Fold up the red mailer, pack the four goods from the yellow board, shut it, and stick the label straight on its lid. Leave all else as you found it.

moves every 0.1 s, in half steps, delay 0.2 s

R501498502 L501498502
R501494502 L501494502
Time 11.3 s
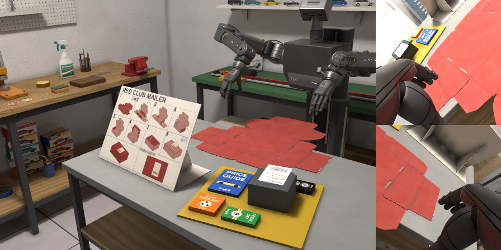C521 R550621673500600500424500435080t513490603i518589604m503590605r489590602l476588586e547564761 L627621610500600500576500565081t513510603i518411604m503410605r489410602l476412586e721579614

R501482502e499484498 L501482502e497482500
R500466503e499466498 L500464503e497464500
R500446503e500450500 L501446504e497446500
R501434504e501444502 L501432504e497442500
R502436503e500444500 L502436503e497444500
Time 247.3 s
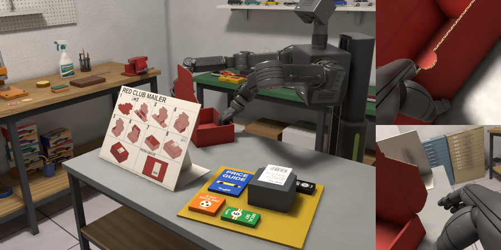C521 R492623697533558425409500459080t513490603i517586605m503589605r490590602l477585587e570601756 L538654642503600500600497504000t515466603i517455605m503458604r490460601l477459592e571577575

R510504462
hold
hold
hold
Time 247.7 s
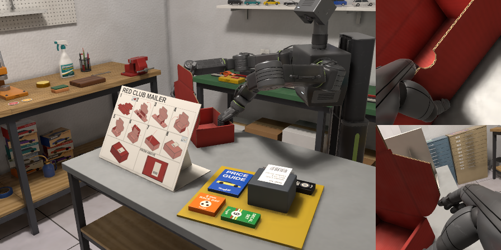C521 R493625688534556424409500459080t513490603i517586605m503589605r490590602l477585587e569602755 L538655642503600500600497504000t515466603i517455605m503458604r490460601l477459592e571577575

R492500512500490500500i502504499
R481500524500480500500i503504499
R468500524i502504499
R465498511500488500500i500501500
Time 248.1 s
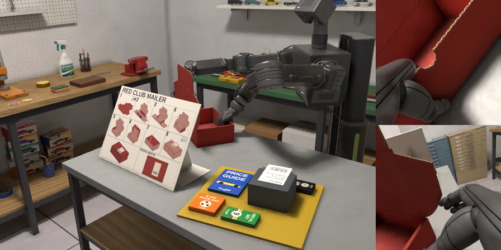C521 R493625687533556424409500460080t513490603i516587605m503589605r490590602l477585587e569602754 L538655642503600500600497504000t515466603i517455605m503458604r490460601l477459592e571577575

R474498489500496500500
R486498470i499499500
R502500456
R515500452e504500513
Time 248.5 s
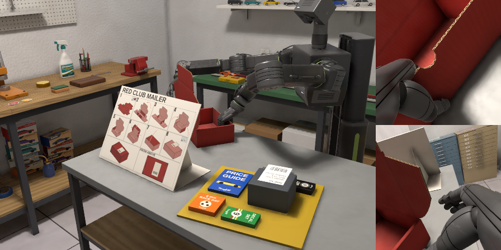C521 R488625690541556427413500451080t513490603i518590604m503590605r490590602l477585587e563601742 L538655642503600500600497504000t515466603i517455605m503458604r490460601l477459592e571577575

R536498469504500502500
R554496491506500501500
R565494508514500503500
R571494511521500504500
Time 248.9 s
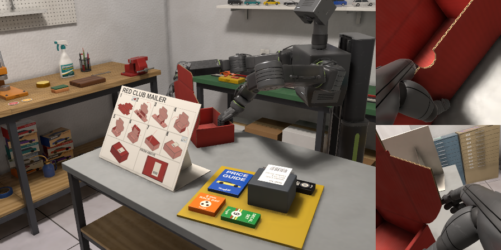C521 R489625683540556428413500451080t513490603i517589604m503590605r490590602l477585587e564601743 L538655642503600500600497504000t515466603i517455605m503458604r490460601l477459592e571577575

R569492501528500507500
R569494488530502511500
R564494472537508516500
R558496456540512523500i501496502
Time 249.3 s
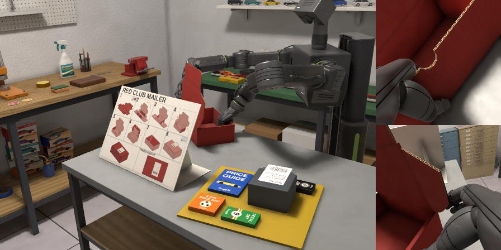C521 R500624685538565434412503452080t513490603i517592603m503591605r490590602l477585587e570598758 L538655642503600500600497504000t515466603i517455605m503458604r490460601l477459592e571577575

R548496441540516527500i502495502e502416501
R535498430538518526500i503494502e489414477
R521498428531522522500i503494502
R510500427524526519500
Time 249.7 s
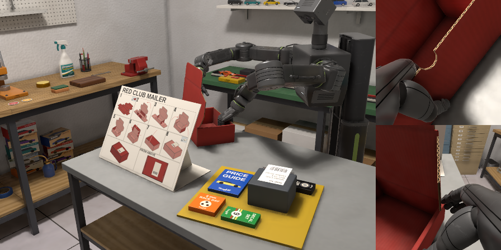C521 R508624681528579446409503458080t513490603i516592603m503590605r490590602l477585587e574587763 L538655642503600500600497504000t515466603i517455605m503458604r490460601l477459592e571577575

R498500428518530518500i503496501
R486502430514530516500
R473502433513530513500i503498500
R464502437512530513500i502498501e465486413
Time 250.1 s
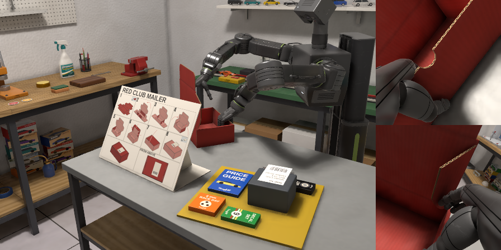C521 R511624670511590458404498471080t513490603i517587605m503590605r490590602l477585587e570576756 L538655642503600500600497504000t515466603i517455605m503458604r490460601l477459592e570577575

R464500448511526510500
R466500461509520509500i501499501
R474498476506512505500
Ri500499500
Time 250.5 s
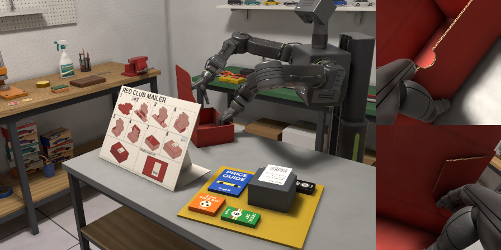C521 R506625659496594465401492489080t513490603i519582606m503590605r490590602l477586587e565573743 L538655642503600500600497504000t515466603i517455605m503458604r490460601l477459592e570577575

Ri499500500m501502500
R499500497i499505499
Ri499508498m502503500
R502500501i499508498m502503500
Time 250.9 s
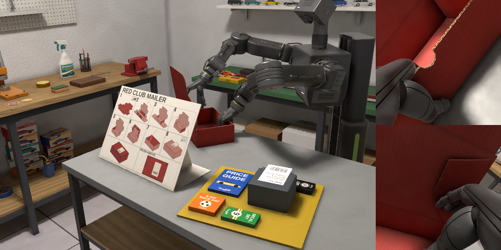C521 R503625656492594468401490494080t513490603i519581606m502588605r490590602l477586587e563573738 L538655642503600500600497504000t515466603i517455605m503458604r490460601l477459592e570577575

R517500515496492498500i499507498m501502500
R533498532494484495500i500507498
R546498546489476490500i500506498m499500500
R550498552488472489500m499499500
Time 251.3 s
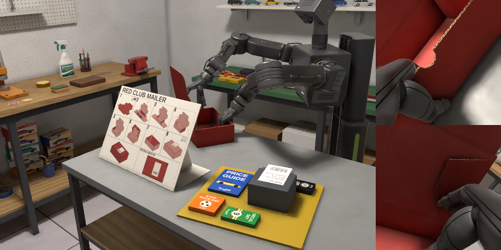C521 R504625656493594468401490494080t513490603i517587605m504590606r490590602l477586587e564573739 L538655642503600500600497504000t515466603i517455605m503458604r490460601l477459592e570577575

R549498554487470487500e536506579
R549498554487470487500e537506573
R549498554488472487500i501500500
R547498548489476490500i501499500
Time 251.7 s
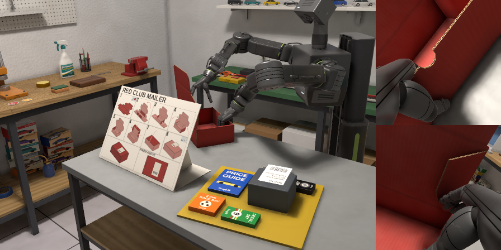C521 R512625664503592462402494480080t513490603i517592603m503590606r490590602l477586587e568574752 L538655642503600500600497504000t515466603i517455605m503458604r490460601l477459592e571577575

R535498533i500498501
hold
R507500504
hold
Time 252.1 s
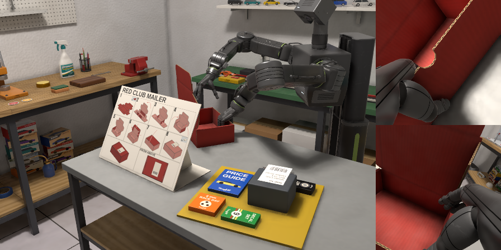C521 R520624672513589457406498467080t513490603i518589604m503590606r490590602l477587587e575576763 L538655642503600500600497504000t515465603i517455605m503458604r490460601l477459592e571577575

hold
Ri500499500
hold
R500502500
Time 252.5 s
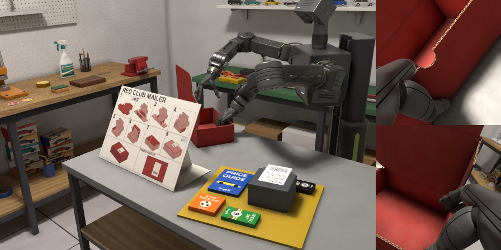C521 R521624672514589457406498466080t513490603i518590604m503590606r490590602l477587587e575576763 L538655642503600500600497504000t515466603i517455605m503458604r490460601l477459592e571577575

R499502502i500501500
hold
hold
hold
R496450500495492515500t500502501i500497501m500497500r500497500l500497501
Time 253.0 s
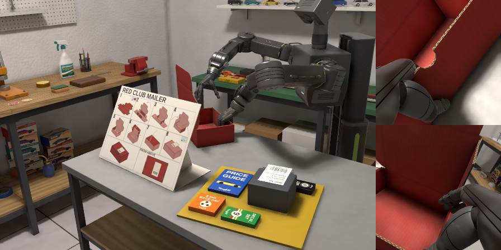C521 R521624673514589457406498466080t513490603i518590604m503590606r490590602l477587586e575576763 L538655642503600500600497504000t515466603i517455605m503458604r490460601l477459592e571577575

R490400502490486533500t500508501i500492501m500491500r500492500l500493503e524478523
R487362498485484548500t500512501i500489501m500488500r500489500l500489505e529470526
R488354489485486551500t500511501i500487500m500489500r500489500l500488503e523466516
R487358469488490550500i500489500m500489500r500489500l500488501e509462496
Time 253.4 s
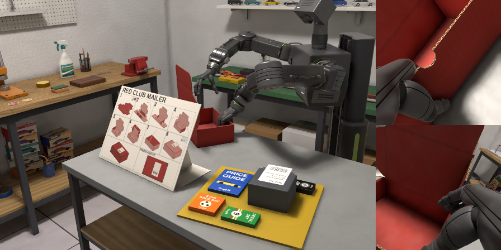C521 R519615673507589454408487462078t513493604i517583605m503584606r490584603l477580590e577575765 L538655642503600500600497504000t515466603i517455605m503458604r490460601l477459592e571577575

R482364451493496550500t500504499i500488500m500488500r500489500l500496500
R479376431496502547500t500503498i500490500m500488500r499489500l500497499
R474386419496506543500t500507499i500495500m500495500r499496500l500498500
R457410411497508537500t500510500i500497500m500496500r500496500
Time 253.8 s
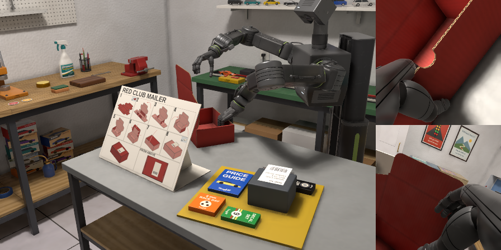C521 R516594669487585449417462459054t513504605i517570605m503571606r490572603l477568592e579568766 L538655642503600500600497504000t515465603i517455605m503458604r490460601l477459592e571577575

R439436409496508530500t500505500i500496499m500497499
R418470409496506521500t501517497i500489498m500493498e448498400
R410498416497502514500t500503500i501500500m500499500e450508399
R422524436t500509499i500498500m500499500
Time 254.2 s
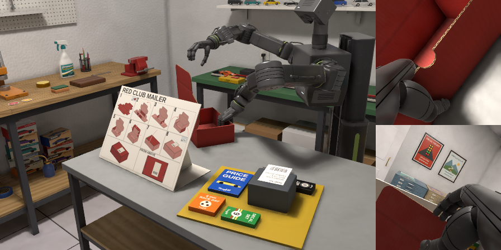C521 R507576654465579449427443462037t513512605i517562605m503563605r490565603l477566592e573563754 L538655642503600500600497504000t515465603i517455605m503458604r490460601l477459592e570577575

R446540460t499495501i500506501m500503501
R471552481 L503516499
R488554492
R496540498i500501500
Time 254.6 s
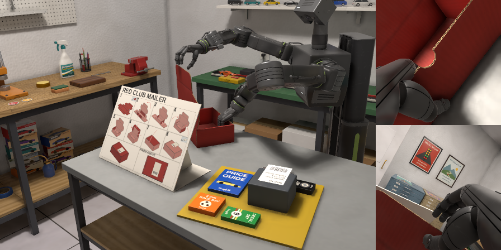C521 R496578644462577449430440462028t513520604i518560605m503562605r490565603l477566592e566565740 L538655642503600500600497504000t515466603i517455605m503458604r490460601l477459592e570577575

hold
R500508500
hold
hold
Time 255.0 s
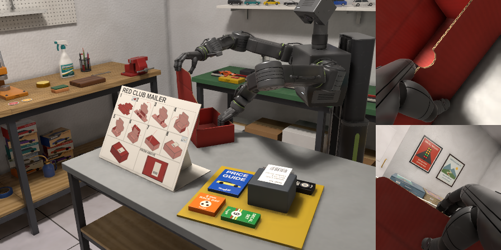C521 R494585643461576449430439463035t512515604i518564605m503563605r490565603l477566592e564571739 L538655642503600500600497504000t515466603i517455605m503458604r490460601l477459592e571577575

hold
Rt500505500i500495500m500495500r500494500l499496500
hold
Rt500505500m500495500r500494499l500496500
Rt500504500i500495500m500495500r500494499l500495500
Rt500504500m500495500r500494500l500495500
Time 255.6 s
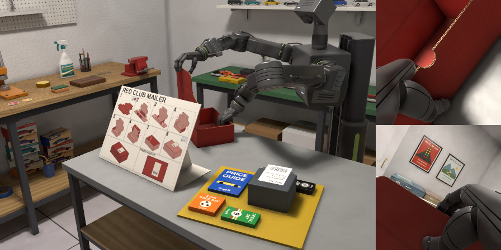C521 R494586643461576449430439463029t512518604i518560605m503560605r490560603l477563592e564571739 L538655642503600500600497504000t515466603i517455605m503458604r490460601l477459592e571577575

Rt500504500i500495500m500495500l500495500
Rt500504500i500495500m500495500r500496500l500495500
Rt500504500i500495500m500495500r500495500l500494500
Rt500504500i500495500m500495500r500495500l500494500
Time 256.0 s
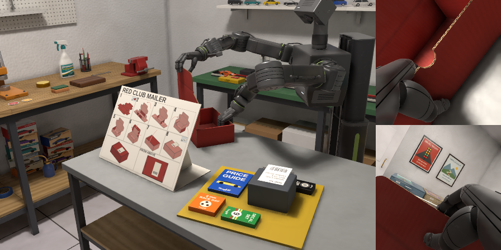C521 R494586643461576449430439463020t513522604i518556605m503555605r490554602l477558592e564571739 L538655642503600500600497504000t515466603i517455605m503458604r490460601l477459592e571577575

Rt500505500i500495500m500495500r500495500l500494500
Rt500505500i500495500m500494500r500495500l500494500
Rt500500499i500500499m500494500r500495500l500494500
Rt500506498i500496498m500499499r500495500
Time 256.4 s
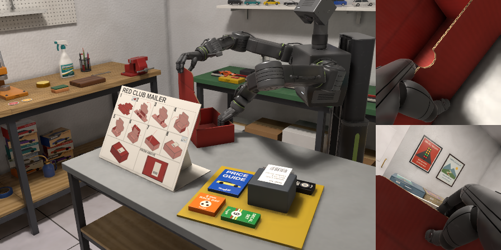C521 R494586643461576449430439463010t513527605i518550605m503549606r490549602l477551592e564571739 L538655642503600500600497504000t515466603i517455605m503458604r490460601l477459592e571577575

Rt502517493i499490496m500498497
Rt503527488i499486495m501496496
Rt503527487i499486494m501495497
Ri499486494
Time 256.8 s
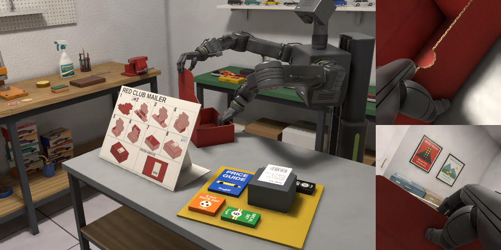C521 R494586643461577449430439463003t513530604i518548605m503544604r490542602l477544592e564571739 L538655642503600500600497504000t515466603i517455605m503458604r490460601l477459592e571577575

Rt502524488i500485494l500499500
Rm500495498
hold
R501498498499500502500
